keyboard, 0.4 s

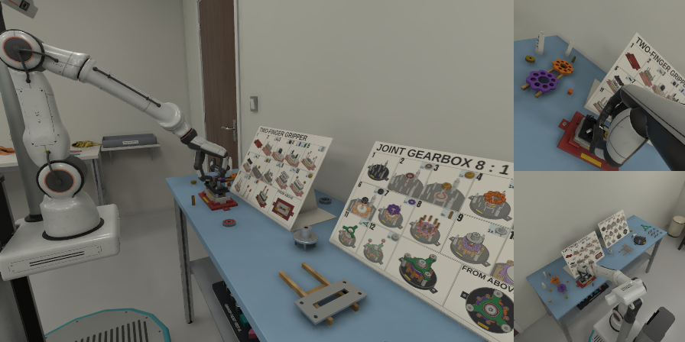R -168 320 1021, 4 100 -1, 92 -4 39, 0, tips 25 51 154, 26 78 157, 9 64 89, -14 61 79, -31 59 72. Base. Camera 387, 0 26 96, 100 1 0

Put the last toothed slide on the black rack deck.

> f1 z7 thumb 0 -6 0 index -1 9 -1 middle 0 -1 5 ring 0 -2 3 little 0 -2 2
